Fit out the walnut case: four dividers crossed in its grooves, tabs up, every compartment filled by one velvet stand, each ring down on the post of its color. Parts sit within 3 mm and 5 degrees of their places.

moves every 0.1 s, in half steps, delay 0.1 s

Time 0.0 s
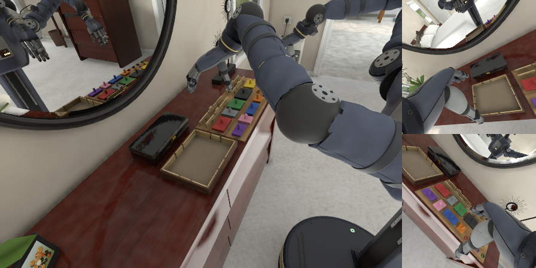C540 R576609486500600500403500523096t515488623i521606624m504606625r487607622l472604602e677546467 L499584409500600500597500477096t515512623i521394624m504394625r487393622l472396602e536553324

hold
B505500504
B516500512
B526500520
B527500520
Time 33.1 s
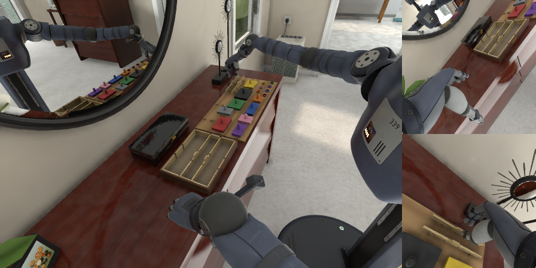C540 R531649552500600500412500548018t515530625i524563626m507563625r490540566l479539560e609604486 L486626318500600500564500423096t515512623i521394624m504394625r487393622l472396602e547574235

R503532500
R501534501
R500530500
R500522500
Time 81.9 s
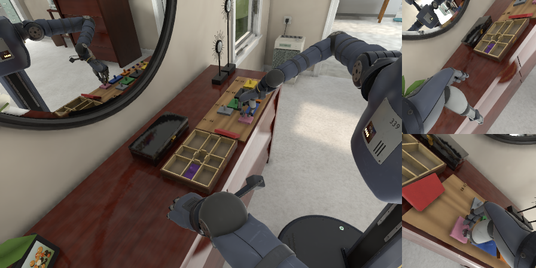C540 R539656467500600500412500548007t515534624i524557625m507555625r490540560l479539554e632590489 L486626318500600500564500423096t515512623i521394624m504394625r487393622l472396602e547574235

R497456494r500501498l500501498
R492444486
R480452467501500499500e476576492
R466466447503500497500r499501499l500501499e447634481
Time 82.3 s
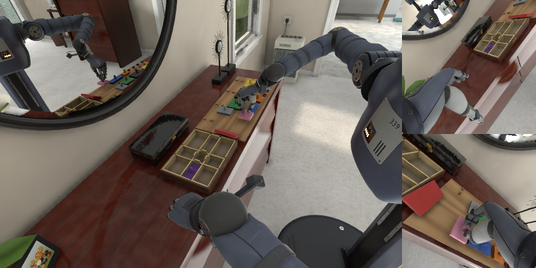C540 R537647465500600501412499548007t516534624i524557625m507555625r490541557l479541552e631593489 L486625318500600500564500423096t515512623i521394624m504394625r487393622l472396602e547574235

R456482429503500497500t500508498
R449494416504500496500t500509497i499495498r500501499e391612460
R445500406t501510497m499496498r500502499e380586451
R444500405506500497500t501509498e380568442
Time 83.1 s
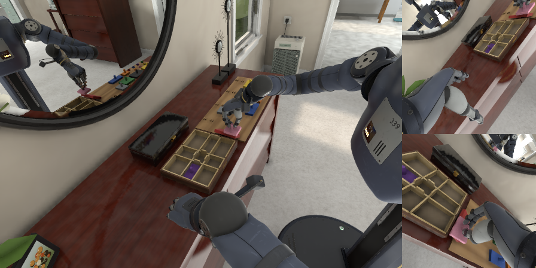C540 R516644429504600507412500548007t516535624i524557625m506555625r490543556l478542551e585627466 L486626318500600500564500423096t515512623i521394624m504394625r487393622l472396602e547574235

R446504408503500497500
R446504408504500499500
R452504416504500499500
R458502429504500499500e444490437
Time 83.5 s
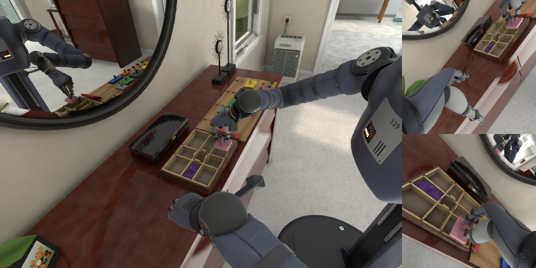C540 R504645409506599510412501548007t516535624i524557625m507555625r490543556l478542551e568629448 L486626318500600500564500423096t515512623i521394624m504394625r487393622l472396602e547574235

R469502447e459488453
R477502464
R487500480500500500500
R496500493
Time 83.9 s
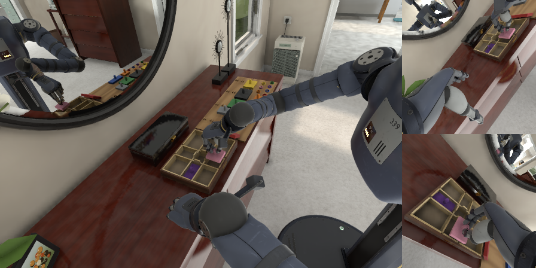C540 R498645399507599512412500548007t516535624i524557625m507555625r490543556l478542551e562627441 L486626318500600500564500423096t515512623i521394624m504394625r487393622l472396602e547574235

hold
hold
hold
R501500499501494504500
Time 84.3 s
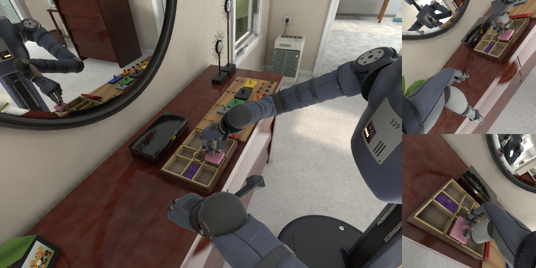C540 R498645398507599512412501548007t516535624i524557625m507555625r490543556l478542551e562627441 L486626318500600500564500423096t515512623i521394624m504394625r487393622l472396602e547574235

R501500499501490507500
R503504500501494507500
R501506501500498503500
R500510500
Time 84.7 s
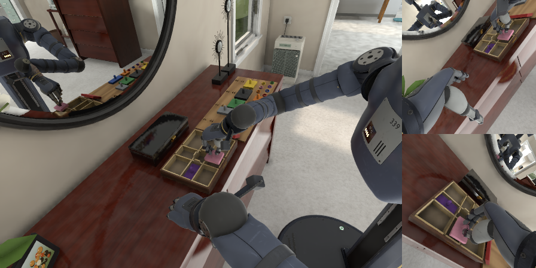C540 R498646398502599513410496544007t516535624i524557625m507555625r490543556l478542551e563628442 L486626318500600500564500423096t515512623i521394624m504394625r487393622l472396602e547574234

R499510499
R497510500
R496508504
R497510503
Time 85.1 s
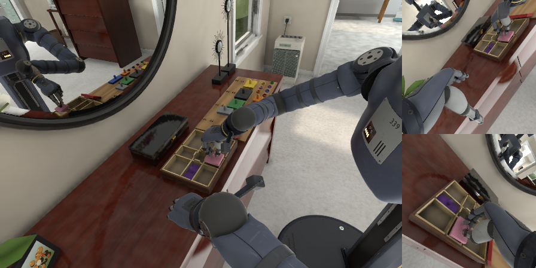C540 R497648398503599512410497544007t516535624i524557625m507555625r490543556l478542551e564629442 L486626318500600500564500423096t515512623i521394624m504394625r487393622l472396602e547574234

R500512500
R500512494
R500510494499500501500
R503510500491500505500
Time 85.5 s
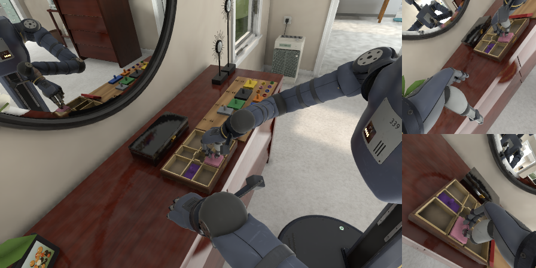C540 R497650398503599512410497544007t516535624i524557625m507555625r490543556l478542551e565630442 L486626318500600500564500423096t515512623i521394624m504394625r487393622l472396602e547574234

R504514507487500509500
R505518509487500509500
R505520509488500508500
R503518506493500504500
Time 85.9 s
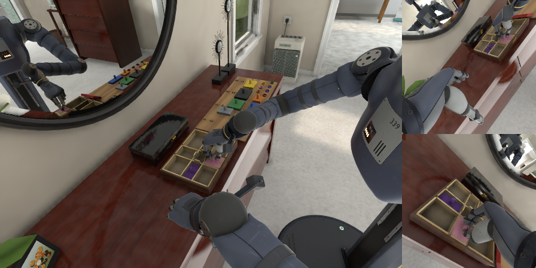C540 R498654399497600504410495544007t516535624i524557625m507555625r490543556l478542551e571634446 L486625318500600500564500423096t515512623i521394624m504394625r487393622l472396602e547574234

R501516501
R501510499
hold
R500500500
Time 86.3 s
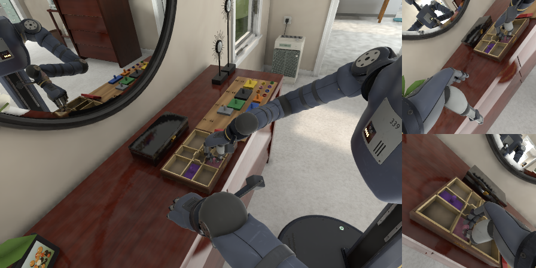C540 R498657399496600502411495544007t516535624i524557625m507555625r490543556l478542551e572635446 L486626318500600500564500423096t515512623i521394624m504394625r487393622l472396602e547574234

hold
Rt501505499i499497499m499498499
R500498500t500502500i500499500m500499500
R500496500t500499500i500501500m500501500
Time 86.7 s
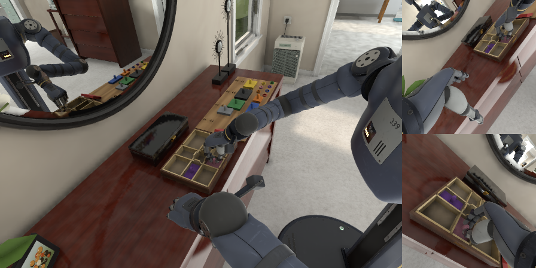C540 R498657399496600502411495544007t515534624i524557625m506555625r490543556l478542551e572635446 L486626318500600500564500423096t515512623i521394624m504394625r487393622l472396602e547574234

R500496500t500498500i500502500m501502500
R500494500t500501500i500499500m500500499
R500482500t500500499i500501500m500501500
R501468504t500495500i500506500m500508500r500500501l500500501
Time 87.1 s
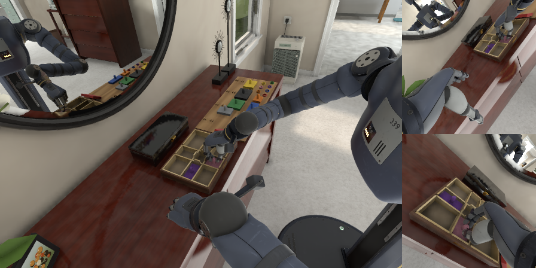C540 R498655399496600502411495544010t515533624i524558626m507557625r490543556l478542551e571634446 L486626318500600500564500423096t515512623i521394624m504394625r487393622l472396602e547574234

R508456523t500493499i500508499m500509500r500497503
R514454547t500496500i500505500m500506500r500498506l501498505e509478538
R522468576499502499500r500500505l500499503e529478558
R527484596t500501500r500500503l501498504e552482570
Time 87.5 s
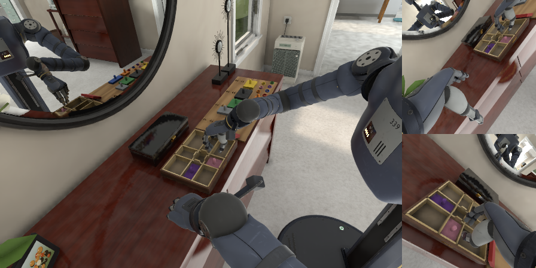C540 R500646409496600502411496545023t515528624i524565625m507565625r490541561l478540555e574630454 L486626318500600500564500423096t515512623i521394624m504394625r487393622l472396602e547574234

R531498603t500501500r500500502l501498503
R531502603499500499500r500500502l501499503
R531504603499502499500r500500502
R531504603500502497500r500500502
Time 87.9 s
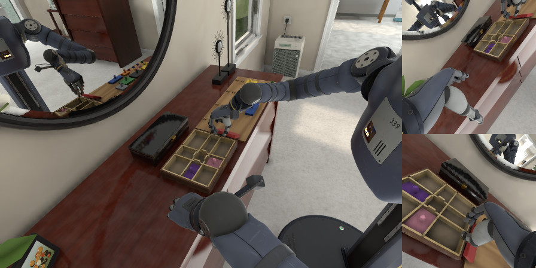C540 R507646431497600501411497546022t515529624i524565626m507565625r490541564l479539558e589627468 L486626318500600500564500423096t515512623i521394624m504394625r487393622l472396602e547574234

R529504604l500500501
R529504604499502499500r500499501
R529504604499502499500e576452549
R531504603
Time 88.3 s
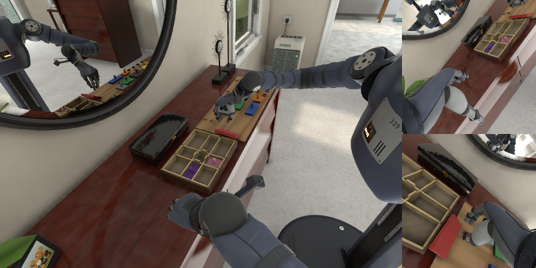C540 R513647453498600500412499547022t515529624i524565626m507565625r490540566l479539559e606618480 L486626318500600500564500423096t515512623i521394624m504394625r487393622l472396602e547574234

R529502601
R529502599499502499500
R525502589
R520502574
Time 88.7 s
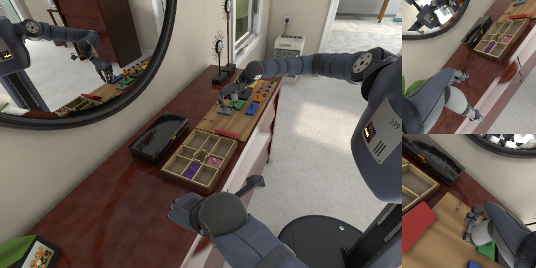C540 R519648474499600499412500547022t515529624i524565626m507565625r490540566l479539559e619607486 L486625318500600500564500423096t515512623i521394624m504394625r487393622l472396602e547574234

R514502553
R510502534501502499500
R505500517
hold
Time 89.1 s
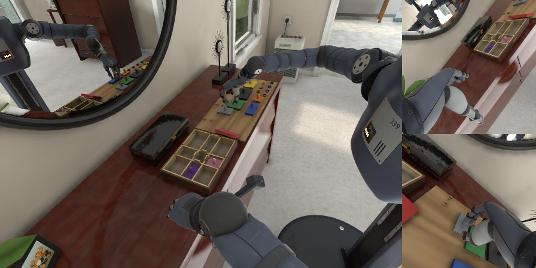C540 R522648483500600500412500548022t515529624i524565626m507565625r490540566l479539559e623602487 L486626318500600500564500423096t515512623i521394624m504394625r487393622l472396602e547574234

hold
hold
R490500510500498500500
R478500521500494500500
R474498522500494500500
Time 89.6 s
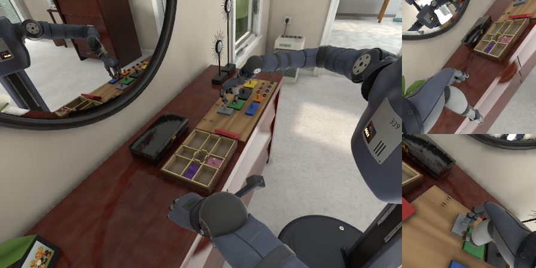C540 R520648485500600500411500546022t515529624i524565626m507565625r490540566l479539559e621604487 L486625318500600500564500423096t515512623i521394624m504394625r487393622l472396602e547574235

R477498519500496500500
R485498511
R496500504
hold
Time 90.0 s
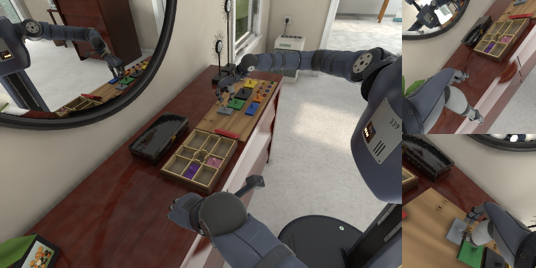C540 R516648488500600500410500545022t515529624i524565626m507565625r490540566l479539559e618606486 L486626318500600500564500423096t515512623i521394624m504394625r487393622l472396602e547574235

hold
R500518500500498500500
R499536499
R499542499
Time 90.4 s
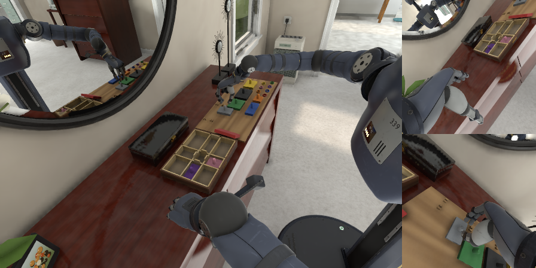C540 R516652487500600500410500544022t515529624i524565626m507565625r490540566l479539559e619607486 L486626318500600500564500423096t515512623i521394624m504394625r487393622l472396602e547574235

R500534500
R500518500
hold
R500500500
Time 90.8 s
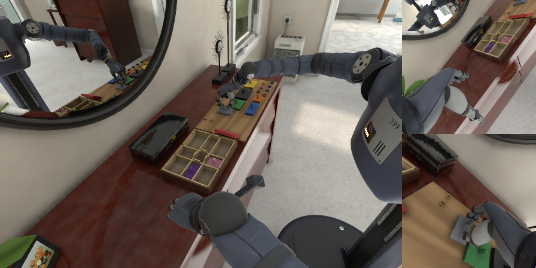C540 R516656488500600500410500544022t515529624i524565626m507565625r490540566l479539559e619609485 L486626318500600500564500423096t515512623i521394624m504394625r487393622l472396602e547574234

Rt500503500i500495500m500496500
Rt500504500i500494500
Ri500494499m500495500
Rt500503500i500494499m500495500
Rt500503500i500495500m500495500
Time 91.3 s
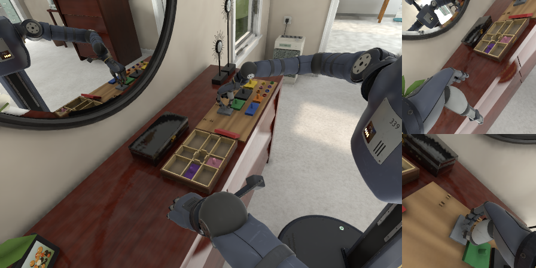C540 R516657488500600500410500544011t516533624i524558625m507559625r490540566l479539559e619609485 L486626318500600500564500423096t515512623i521394624m504394625r487393622l472396602e547574234

Rt499503500m500495500
Rt499499500i499499500m500497500
Rt500504499i499499499m500499499
Rt501509497i499497498m499498498r500501498l500501498
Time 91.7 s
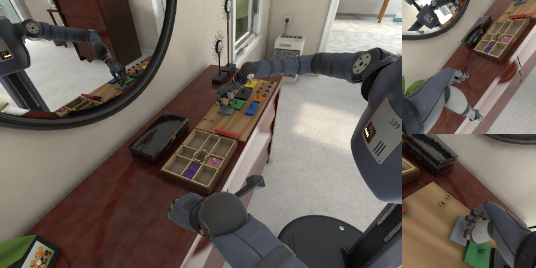C540 R516656488500600500410500544008t515533624i524556625m507557625r490540566l479539559e619609485 L486626318500600500564500423096t515512623i521394624m504394625r487393622l472396602e547574234

Rr500500497l501500497
Rm500496498r500500497l501501497
Ri499496499r500500497l501501497
Rr500500497
Rt500506499r500500497l500500498
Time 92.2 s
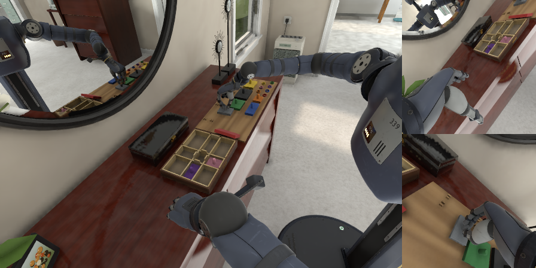C540 R516657488500600500410500544007t515535624i524556625m507557625r490540561l479540555e619609485 L486626318500600500564500423096t515512623i521394624m504394625r487393622l472396602e547574235

hold
R500498500t501507498r500501497l500500498
R500486500t501508498l500501498
R499470499
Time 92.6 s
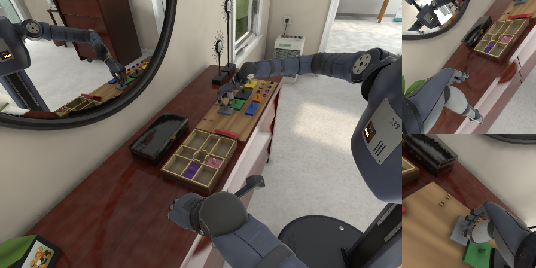C540 R516656488500600500410500544007t515534624i524555625m507556625r490541558l479540553e619609485 L486626318500600500564500423096t515512623i521394624m504394625r487393622l472396602e547574235

R496450493r499501498l500501499
R489438480501500499500l500501499
R472448452503500497500t501509497r500501499
R454468425503502497500r500501499
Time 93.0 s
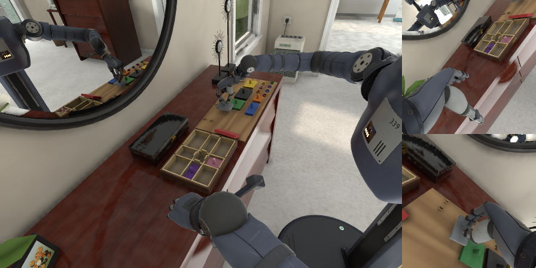C540 R514645485500600500410500544007t515534624i524556625m507556625r490542556l478542551e614609485 L486625318500600500564500423096t515512623i521394624m504394625r487393622l472396602e547574235

R443486410504502499500i499495498m499495498
R439496403504500499500t501509497
R441500402504500499500t501510497e408530455
R441502402506502497500e407522450
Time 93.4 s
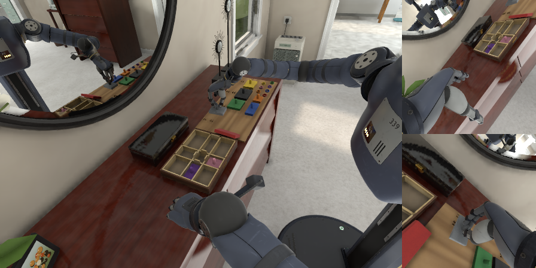C540 R502643465502600503410500545006t515535624i524555625m506556625r490543556l478542551e595617477 L486626318500600500564500423096t515512623i521394624m504394625r487393622l472396602e547574235

R439504403
R438504402504502499500
R440504400504502499500
R441504402504502499500
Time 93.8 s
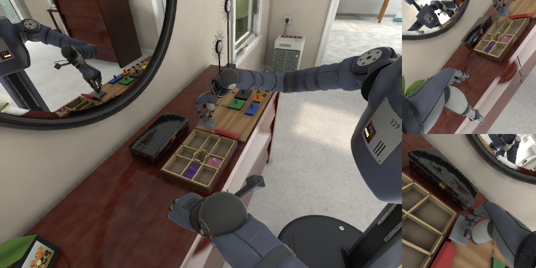C540 R489643444503600507411500546006t515535624i524555625m506556625r490543556l478542551e575621463 L486626318500600500564500423096t515512623i521394624m504394625r487393622l472396602e547574235

R441502402504500499500
R441502405504500499500
R448502415504502499500
R456502426e451484439
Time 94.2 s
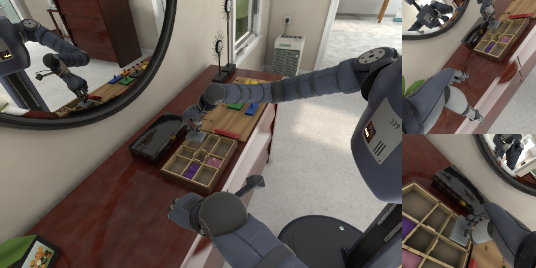C540 R476644423505599510412500547006t515535624i524555625m506556625r490543556l478542551e560620446 L486626318500600500564500423096t515512623i521394624m504394625r487393622l472396602e547574235

R469502447503500500500
R480500467
R491500484t500508498i499496499m500496499r500501500
hold
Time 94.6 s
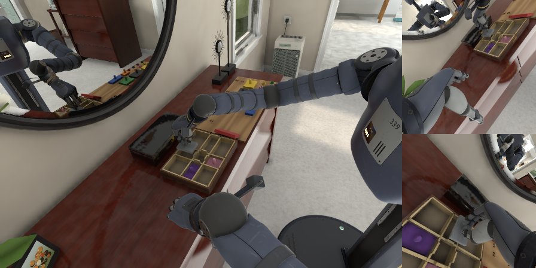C540 R470644413506599511412500547006t515535624i524555625m506556625r490543556l478542551e555618439 L486626318500600500564500423096t515512623i521394624m504394625r487393622l472396602e547574235

hold
hold
R500504500501504504500
R500508500501506507500
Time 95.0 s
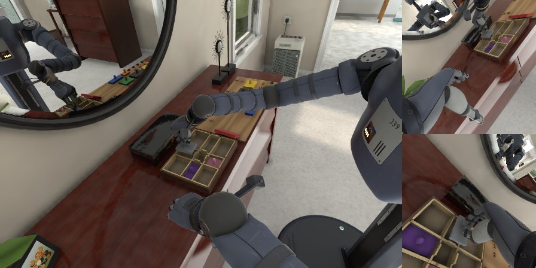C540 R470644413505599511412499547006t515535624i524555625m506556626r490543556l478542551e555618439 L486626318500600500564500423096t515512623i521394624m504394625r487393622l472396602e547574235

R500508500
R501508501t501510497i499494498m500494497
R501510501
R500512500
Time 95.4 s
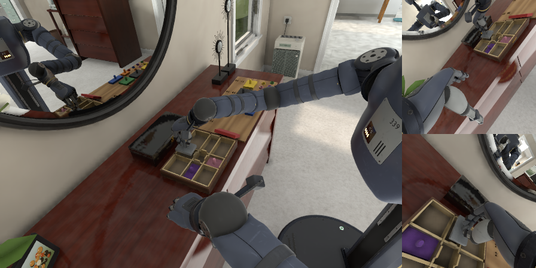C540 R470646413503599512413496549006t515535624i524555625m506556625r490543556l478542551e556620439 L486626318500600500564500423096t515512623i521394624m504394625r487393622l472396602e547574234

R503510497t501511496
R506508497
R504508499
R500510500
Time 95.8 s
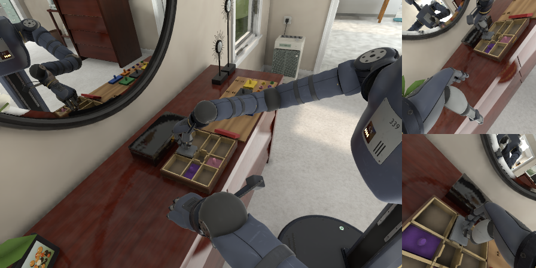C540 R471649413503599512413496549006t515535624i524555625m507556625r490543556l478542551e556621439 L486626318500600500564500423096t515512623i521394624m504394625r487393622l472396602e547574234

R497512497
R496510496499502501500
R500512500493502504500
R504514507484500507500
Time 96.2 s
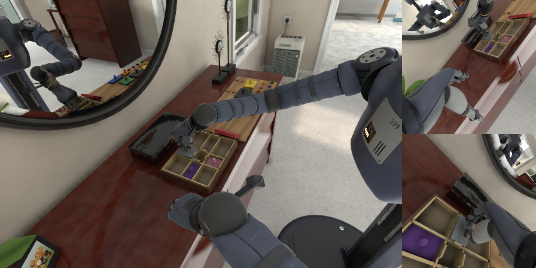C540 R470651412502599511414496550006t515535624i524555625m507556625r490543556l478542551e557622439 L486626318500600500564500423096t515512623i521394624m504394625r487393622l472396602e547574234

R505518511483498508500
R504518510487500507500
R503518503
R501516499499500501500
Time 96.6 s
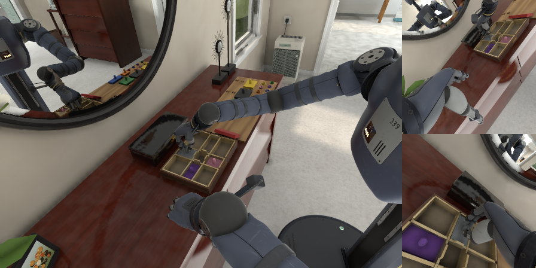C540 R471655414497600500414497550006t515535624i524555625m507556625r490543556l478542551e561626442 L486625318500600500564500423096t515512623i521394624m504394625r487393622l472396602e547574234

R500510500
hold
hold
hold
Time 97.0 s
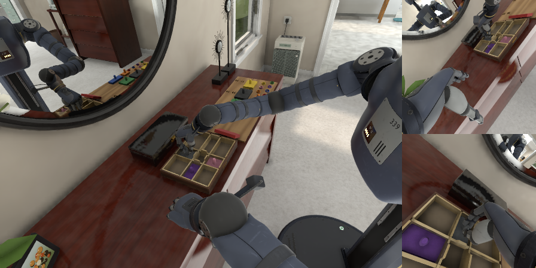C540 R471657413497600500414497550006t515535624i524555625m507556625r490543556l478542551e562627442 L486625318500600500564500423096t515512623i521394624m504394625r487393622l472396602e547574234

Rt501508498i499496499m499495498
R500498500t500503499i500499499m500498499
Rt500499500i500501500m500501500
R500494500
R500480500t500499500i500502500m500502500
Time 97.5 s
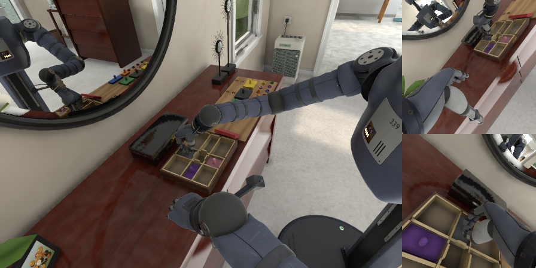C540 R471656414497600500414497550009t515533624i524556625m506557625r490543556l478542551e562626442 L486626318500600500564500423096t515512623i521394624m504394625r487393622l472396602e547574234

R503466503t500498500i500503500m500503500
R518456516t500495500i500508500m500508500r500499502l500499501
R536456532i500508500r500497503l500498504
R556468551499500499500t500498500i500505500m500504500r500498507l500499503e538496558
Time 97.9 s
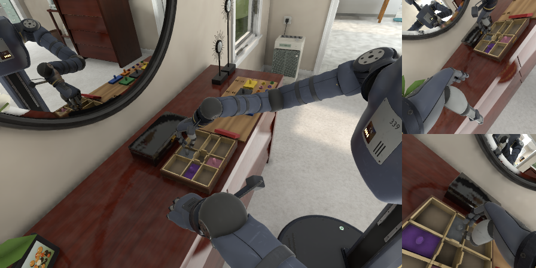C540 R474648417496600501414497550020t515529624i524563625m506564625r490542558l478540553e563625446 L486626318500600500564500423096t515512623i521394624m504394625r487393622l472396602e547574234

R570484566l501499505e556500571
R577496573499498499500r500500503
R580502573r500500502l501499504
R580502573r500500502l500500502
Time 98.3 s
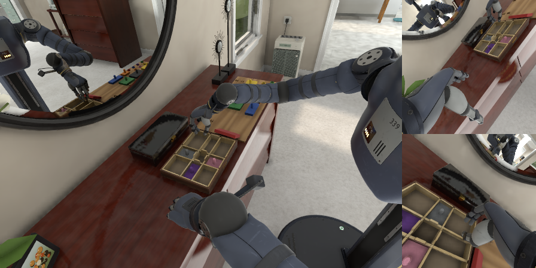C540 R490646432497600500413497550021t515529624i524565625m506565625r490541563l479539558e577625462 L486626318500600500564500423096t515512623i521394624m504394625r487393622l472396602e547574234

R577504573500500497500r500500502l500500502
R577504573r500500502
R578504572500498497500
R580502573e600458560
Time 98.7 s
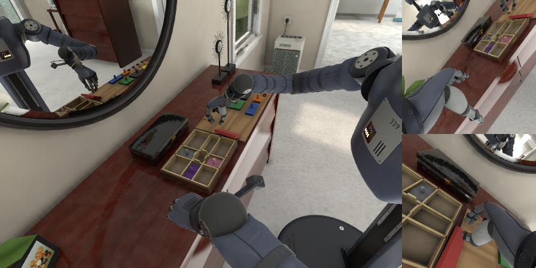C540 R507646448498600500413498549021t515529624i524565625m506565625r490541566l479539560e597623475 L486626318500600500564500423096t515512623i521394624m504394625r487393622l472396602e547574234

R578502575
R577504573
R578504572
R577502570
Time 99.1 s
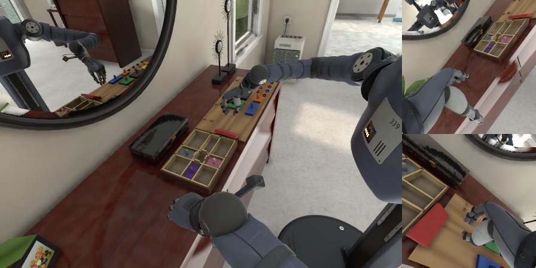C540 R524647464498600500413499549021t515529624i524565625m506565625r490541566l479539560e620608486 L486626318500600500564500423096t515512623i521394624m504394625r487393622l472396602e547574234

R574502570500498497500
R571502567e560304512
R570500566e537302490
R566500562e523348475
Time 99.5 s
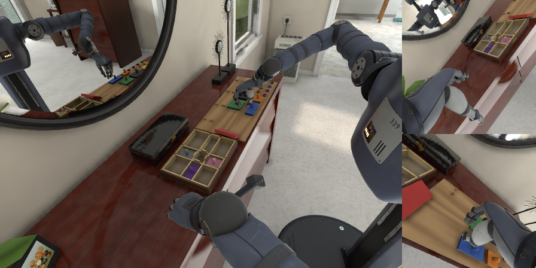C540 R540648478499600500412499548021t515529624i524565625m506565625r490541566l479539560e634570488 L486625318500600500564500423096t515512623i521394624m504394625r487393622l472396602e547574235

R559498554e521396472
R545500543e516438479
R530500529499498499500e509464486
R515502516
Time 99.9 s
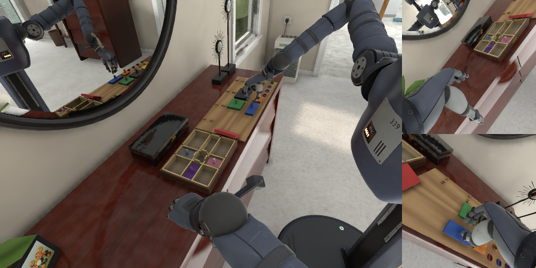C540 R550648487499600499412500548021t515529624i524565625m506565625r490541566l479539560e638554484 L486625318500600500564500423096t515512623i521394624m504394625r487393622l472396602e547574234

hold
hold
hold
R497518497
R497536497503502500500
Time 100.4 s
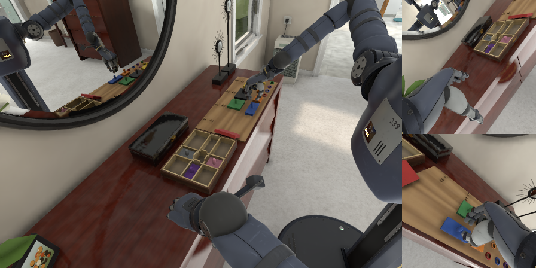C540 R550648488500600499412500547021t515529624i524565625m506565625r490541566l479539560e638555484 L486626318500600500564500423096t515512623i521394624m504394625r487393622l472396602e547574234

R499542499
R499534499
R499518499
R500504500500500500500
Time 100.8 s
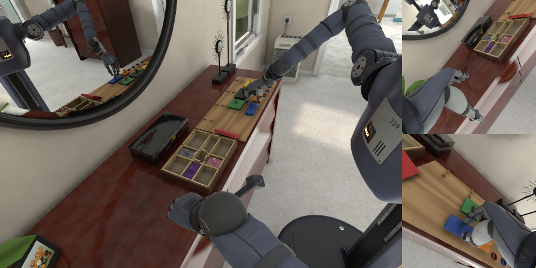C540 R550656488500600500412500548021t515529624i524565625m506565625r490541566l479539560e637562486 L486626318500600500564500423096t515512623i521394624m504394625r487393622l472396602e547574234

hold
Rt500503500i500496500m500496500
Rt500504500m500495500
Ri500495500m500495500
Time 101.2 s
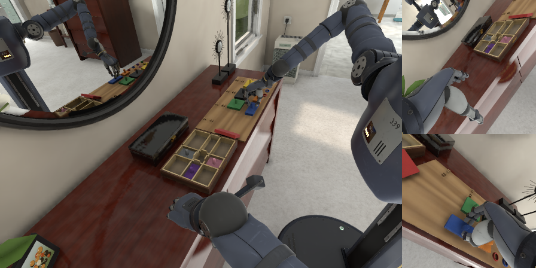C540 R550656488500600500412500548018t515530624i524563625m506563625r490541566l479539560e637562486 L486626318500600500564500423096t515512623i521394624m504394625r487393622l472396602e547574234

R500500500t500503500i500495500m500495500
Rt500503500i500495500m500495500
Rt500503500i500495500m500495500
Rt500499500i500495500m500499499
